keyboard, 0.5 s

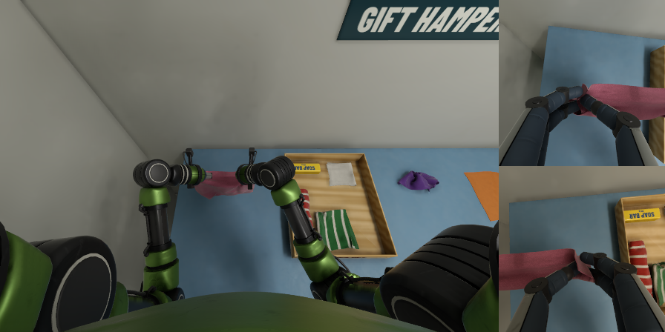R 4 686 348, 1 91 42, 100 -2 0, 0, tips 0 -6 143, 12 6 145, -12 5 144. L -180 686 347, 2 91 42, 100 -2 1, 0, tips 0 6 143, 12 -7 145, -12 -7 145. Base. Head 0 60. Camera 989, 0 87 49, 100 0 0

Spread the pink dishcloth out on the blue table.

R> a1 s1
